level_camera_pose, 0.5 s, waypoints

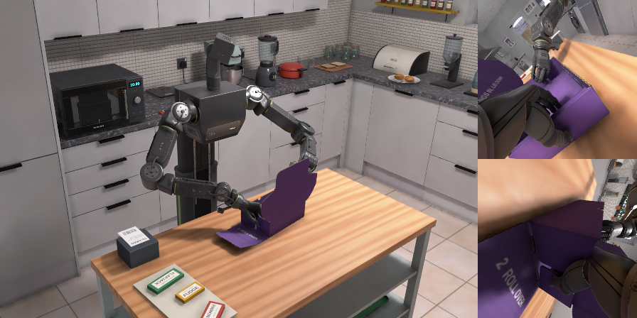R 97 1069 1661, 50 57 -65, 71 14 68, 0, tips 12 33 104, 17 43 106, 1 41 105, -10 40 101, -24 39 92. L 223 1057 1828, -8 100 -6, 70 10 71, 42, tips 13 -12 104, 18 -66 105, 3 -67 106, -11 -67 102, -23 -69 92. Base. Camera 1107, 1 42 91, 100 -1 0
R524767665550557435571514568000t500500500i500500500m500500500r500500500l500500500 L556764707492600494570510571042t500500500i500500500m500500500r500500500l500500500 B500500500

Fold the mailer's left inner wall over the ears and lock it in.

R524768665550558435572515568000t505534480i499475485m503491495r500498499 L556771708508599510569487571036t500494500m500501500r500505500l500504500
